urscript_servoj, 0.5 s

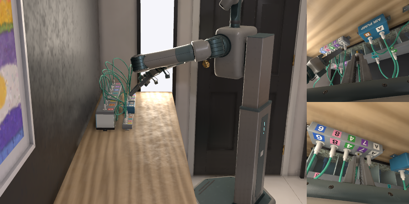R joints 70 14 -96 66 69 -27 10, 803 68 61, 46 54 -70, -76 65 0, 10. L joints 75 35 -96 124 27 -94 101, 642 154 179, 71 12 -70, -17 99 0, 10. Torso joints 780. Base. Camera -861 2241 827, 53 -79 -29, -83 -56 1
servoj([1.2301, 0.2504, -1.6708, 1.1468, 1.2040, -0.4787, 0.1742]) # right
rq_move(234) # right
servoj([1.3160, 0.6083, -1.6705, 2.1683, 0.4666, -1.6438, 1.7553]) # left
rq_move(234) # left
set_torso([0.780])
set_base([0.000, 0.000, 0.0000])

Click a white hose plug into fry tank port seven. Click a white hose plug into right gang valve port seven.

servoj([1.2216, 0.2386, -1.6778, 1.1171, 1.2305, -0.4820, 0.1405]) # right
rq_move(255) # right
servoj([1.3158, 0.6084, -1.6701, 2.1649, 0.4674, -1.6402, 1.7538]) # left
rq_move(255) # left
set_base([0.000, 0.000, -0.0002])
